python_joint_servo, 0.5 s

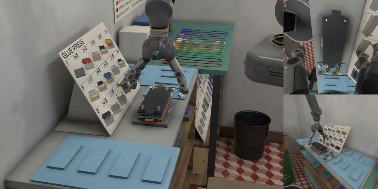R joints -1 28 17 128 -26 31 6, 460 114 104, 0 -1 -100, 95 31 0, 152, tips 0 -89 177, 30 119 161, 0 90 178, -30 121 160. Torso joints 853. Base. Camera -162 1225 616, 49 -78 -39, -85 -52 -1
arm.servo_j([-0.021, 0.481, 0.290, 2.226, -0.450, 0.546, 0.103])
arm.gripper.move(0.152)
arm.move_thumb(0.000, -0.089, 0.177)
arm.move_index(0.030, 0.119, 0.161)
arm.move_middle(0.000, 0.090, 0.178)
arm.move_ring(-0.030, 0.121, 0.160)
torso.move(0.853)
base.move(0.000, 0.000, 0.000)

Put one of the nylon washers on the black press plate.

arm.servo_j([0.048, 0.494, 0.317, 2.203, -0.472, 0.566, 0.090])
arm.gripper.move(0.133)
arm.move_thumb(0.000, -0.079, 0.176)
arm.move_index(0.030, 0.124, 0.157)
arm.move_middle(0.000, 0.075, 0.178)
arm.move_ring(-0.030, 0.124, 0.157)
